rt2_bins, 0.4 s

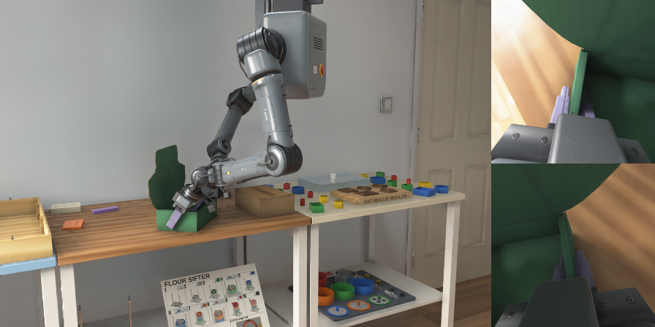R 414 -39 27, 55 5 -84, 10 -99 1, 13. L 390 186 27, 54 11 -83, 12 -99 -6, 15. Base. Camera -455 1664 515, 35 -92 -16, -94 -35 -2

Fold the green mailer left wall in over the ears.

0 125 128 146 128 131 127 176 125 126 148 120 130 128 174 128 128 128
